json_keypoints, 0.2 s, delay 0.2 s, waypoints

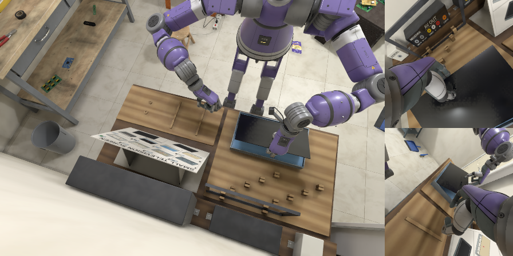R 403 -157 966, 31 1 -95, 2 100 1, 17, tips 17 25 107, 17 69 108, 6 43 74, -10 40 66. L 476 145 963, -35 0 -94, -94 4 35, 30, tips 15 -25 124, 24 -72 125, 6 -69 125, -10 -41 65. Camera 836 -28 1853, -34 -18 -92, -31 95 -7
{"right": {"points": [365.2, -157.8, 1080.0, 402.4, -175.5, 965.7, 403.1, -138.7, 966.2], "thumb": [16.6, 24.6, 106.8], "index": [17.1, 69.4, 107.9], "middle": [5.8, 43.4, 74.0], "ring": [-9.7, 39.9, 65.6]}, "left": {"points": [517.5, 145.1, 1075.8, 452.4, 146.0, 972.0, 499.5, 144.2, 954.6], "thumb": [14.6, -25.4, 124.3], "index": [23.7, -72.2, 124.9], "middle": [6.4, -69.3, 125.4], "ring": [-9.9, -40.6, 65.4]}}

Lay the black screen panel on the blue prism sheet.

{"right": {"points": [365.1, -159.1, 1079.8, 402.0, -176.0, 965.4, 402.7, -139.3, 966.1], "index": [16.9, 69.3, 108.2], "middle": [5.7, 43.4, 74.1], "ring": [-9.7, 39.9, 65.7]}, "left": {"points": [530.3, 144.9, 1036.1, 459.3, 146.0, 934.1, 520.0, 143.7, 912.2], "thumb": [14.7, -19.6, 124.4], "index": [23.6, -80.4, 123.8], "middle": [6.5, -75.5, 125.2], "ring": [-9.9, -40.6, 65.6]}}
